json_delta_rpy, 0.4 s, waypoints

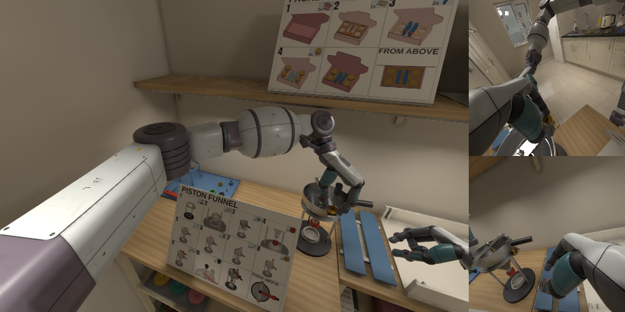R 518 -446 175, 27 71 -65, 93 -36 0, 10, tips 21 37 153, 23 80 154, 8 54 93. L 566 -251 270, -24 11 -97, 50 86 -3, 9, tips 21 -36 153, 24 -77 155, 8 -54 81. Base. Camera 139 9 695, 85 9 -52, 10 -99 0

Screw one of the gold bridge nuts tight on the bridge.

{"right": {"position": {"x": -0.2, "y": -0.2, "z": -0.3}, "thumb": {"thumb_x": 0.1, "thumb_y": -0.2, "thumb_z": 0.0}, "index": {"index_x": -0.2, "index_y": -0.1, "index_z": -0.1}, "middle": {"middle_x": -0.1, "middle_y": 0.1, "middle_z": 0.2}}, "left": {"position": {"x": -0.2, "y": 0.0, "z": 0.0}, "rotation": {"roll": 0.1, "pitch": 0.1, "yaw": 0.0}, "grip": 0.13, "thumb": {"thumb_x": 0.1, "thumb_y": 5.0, "thumb_z": 0.2}, "index": {"index_x": -1.1, "index_y": -4.9, "index_z": 0.1}, "middle": {"middle_x": 0.0, "middle_y": 0.3, "middle_z": 0.5}}, "base": {"forward": 0.0, "left": -0.1, "turn_left": 0.0}}
